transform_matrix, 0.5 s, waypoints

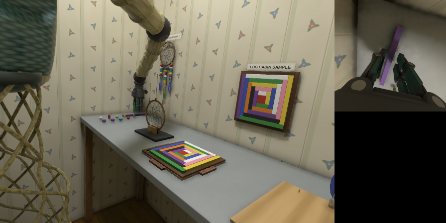R 916 50 48, -1 0 -100, -55 -83 0, 30. Camera -221 -586 289, 93 33 -18, 35 -93 8
matrix: 0.832 -0.554 -0.006 0.916 -0.554 -0.832 0.005 0.050 -0.007 -0.001 -1.000 0.048; gripper: 0.030

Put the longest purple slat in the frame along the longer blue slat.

matrix: 0.832 -0.555 -0.005 0.915 -0.555 -0.832 0.004 0.048 -0.006 -0.001 -1.000 0.027; gripper: 0.029
